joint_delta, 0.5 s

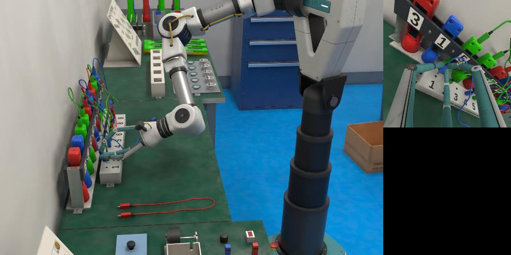R joints 70 30 -123 96 4 -90 -149, 682 -205 91, 80 -43 -42, -39 -90 19, 6, tips 0 -15 199, 5 3 198, -7 3 198. Torso joints 449. Base. Camera 1041 1111 863, -41 -79 -45, -89 46 0

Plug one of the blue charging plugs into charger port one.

R490489487469498517490501t500522492i495486496m505487496 B500500500
